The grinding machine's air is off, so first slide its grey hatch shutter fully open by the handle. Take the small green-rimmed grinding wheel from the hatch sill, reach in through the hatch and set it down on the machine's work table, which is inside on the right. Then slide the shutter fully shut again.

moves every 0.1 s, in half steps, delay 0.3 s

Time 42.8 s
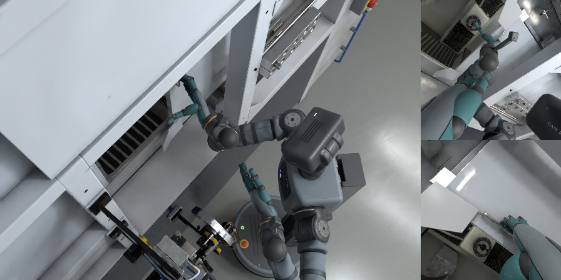C569 R475806399401499512512501599096t515464606i521632605m504632607r487632604l470624585e516869390 L555811340556515581582480447030t555396574i526357597m505347602r483355598l460377585e579839240

R438500396502468501500e496476499
R440500397502470501500r501494504e498476495
R440502399502468501500m501493503e497474497
R442500398502466501500r501495503e498472495
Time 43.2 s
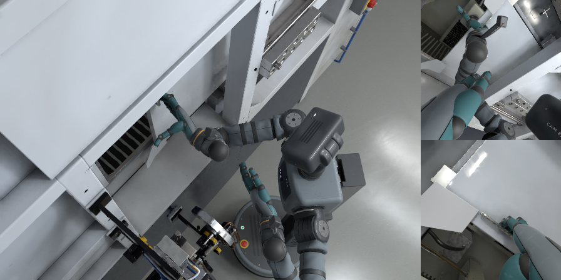C569 R463806381400500495495501600096t515464606i521630607m503629608r487630605l470624585e515864389 L555811340556515581582480447030t555396574i526357597m505347602r483355598l460377585e578839240

R446500399503466499500e498468499
R446500399503464499500m501495502e498464499
R447500401502462501500r501496502e499464502 Le497494501
R450500407502464501500m501496502e501464498
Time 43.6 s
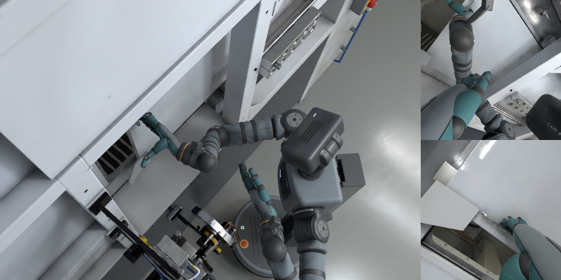C569 R451806363402499478478500598096t515464606i521630607m504628609r487629606l470624585e514858388 L555812340556515581582480447030t555396574i526357597m505347602r483355598l460377585e578839240

R452500414502470501500e503460491
R459500422500476500500i501489507m501497502r501497502e506462483
R468500434500480500500m500497502r500498501e508468484
R478498448502484501500i500490507m500498501r500498501e507474486
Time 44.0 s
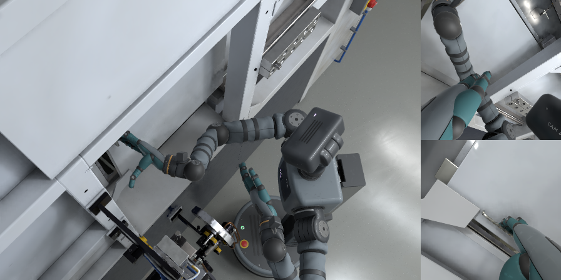C569 R439806347408500460460500592096t515464606i521629607m504628609r488629606l470624585e514849387 L555812340556515581582480447030t555396574i526357597m505347602r483355598l460377585e579839240

R485498457502486501500e506484483
R491498465m500499501r500499501e505488485
R494500468i501490507m500499501r500499501e504488493
R504500482i501490507m500499501e497490516
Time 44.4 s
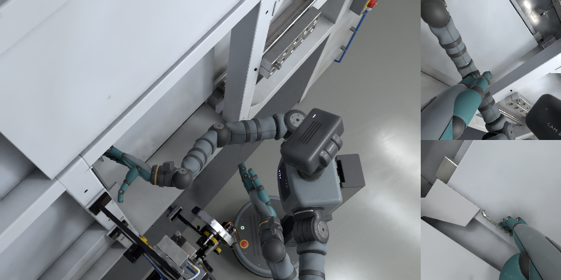C569 R431806336412500452452500588096t515464606i521629608m505628609r488629606l470624585e516842384 L554812339556515581582480447030t555396574i526357597m505347602r483355598l460377585e578839240

R513500494502492501500i501490507e494494536
R513500494m500499500r500499501
R511498491
Ri500492505m500501499r500501499
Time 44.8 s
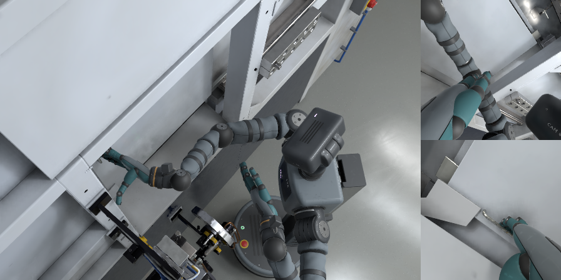C569 R431806335413499451451500587096t515464606i521629608m504629609r488630605l470624585e516840383 L555812340556515581582480447030t555396574i526357597m505347602r483355598l460377585e578839240

R510498489
Ri500493504r500502499
R510498495m500501499
R512498502i500494503
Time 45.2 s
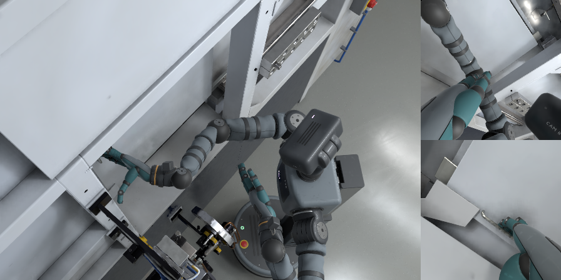C569 R431806336413499451451500587096t515464606i522628609m504629609r488629606l470624585e516839387 L554812339556515581582480447030t555396574i526357597m505347602r483355598l460377585e578838240

R518498508r500501499
R527496514i499495502m500502499
R540496512500502500500m500501500
R552498507500508500500i499499500
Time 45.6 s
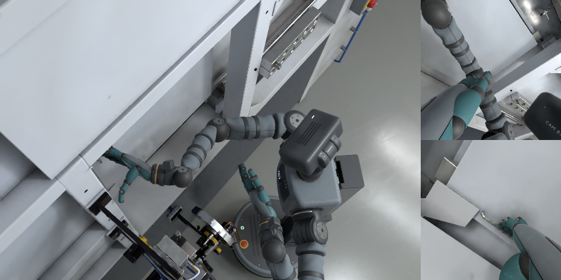C569 R432807337414499449449500586096t515464606i522627609m504629608r488630606l470624585e515840389 L554812339556515581582480447030t555396574i526357597m505347602r483355598l460377585e579838240

R566500497500514500500i500505497
R575502486500516500500i500507496e505488474
R568500481500516500500e508484471
R555498481500514500500e509480467
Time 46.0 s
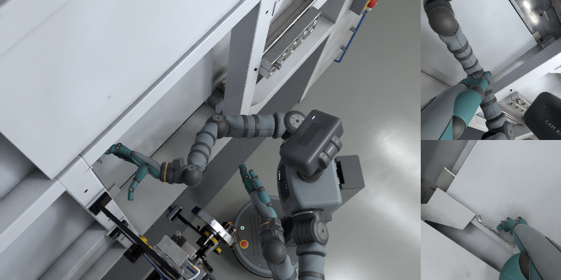C569 R440806338413500451451500587096t515464606i521623611m504631608r488631604l470624585e515841392 L555812339556515581582481447030t555396574i526357597m505347602r483355598l460377585e579838240

R531498490500508500500e507486479
hold
hold
hold
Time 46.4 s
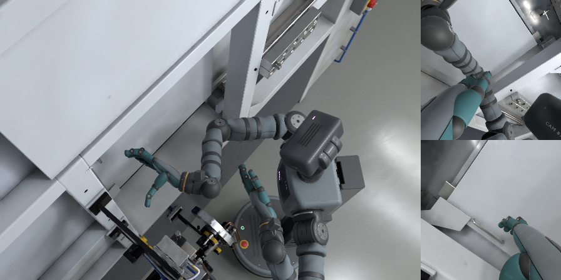C569 R454806334408500462462500592096t515464606i521629607m504631608r488631604l470624585e516838387 L554812339556515581582480447030t555396574i526357597m505347602r483355598l460377585e578838240

hold
hold
R506498502
R506498502
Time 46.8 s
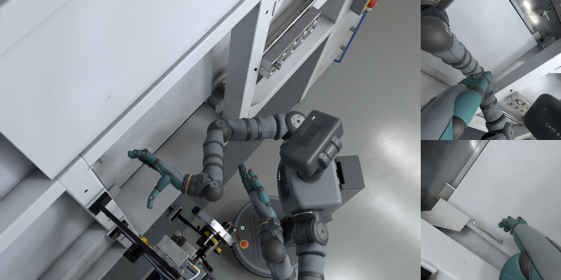C569 R454806334407500463463500593096t515464606i521630607m504631608r488631604l470624585e516837386 L554812339556515581582480447030t555396574i526357597m505347602r483355598l460377585e578838240

hold
hold
hold
hold
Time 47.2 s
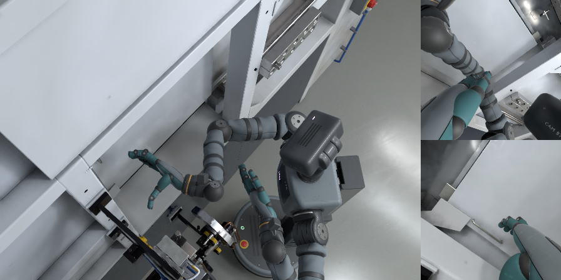C569 R455806334407500463463500593096t515464606i521630607m504631608r488631604l470624585e516837386 L554812339556515581582480447030t555396574i526357597m505347602r483355598l460377585e578839240

hold
hold
hold
hold
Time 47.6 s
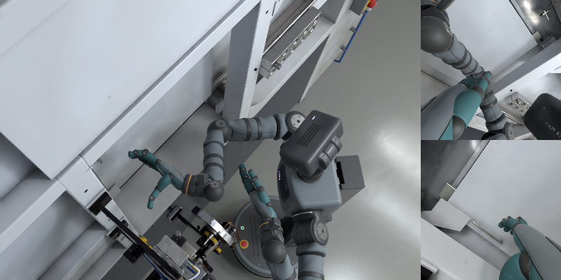C569 R455806334407500462462500593096t515464606i521630607m504631608r488631604l470624585e516837386 L554812339556515581582480447030t555396574i526357597m505347602r483355598l460377585e578839240

hold
hold
hold
hold
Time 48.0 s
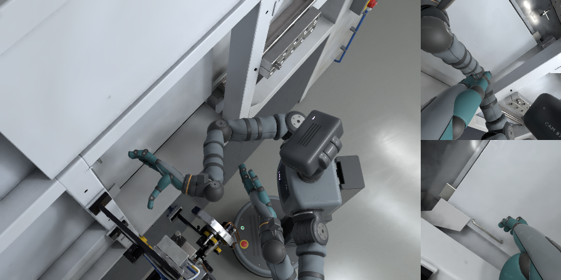C569 R455806334407500462462500593096t515464606i521630607m504631608r488631604l470624585e516837386 L554812339556515581582480447030t555396574i526357597m505347602r483355598l460377585e578839240

done
